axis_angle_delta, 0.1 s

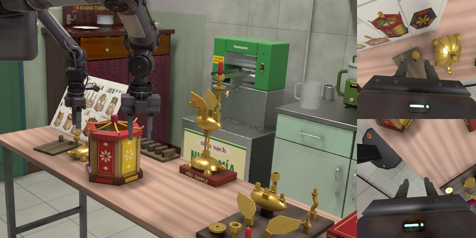R 414 -179 990, 0 0 -100, 99 -17 0, 42. L 285 419 859, 0 0 -100, 18 -98 0, 44. Base. Camera 129 -1418 1392, 30 92 -26, 95 -30 4

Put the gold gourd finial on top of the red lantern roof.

right position: 0.1 -0.7 -0.1; rotation: 0.42 -0.91 0.01 0.5
left position: 0.0 0.0 0.0
base: 0.0 0.0 0.0
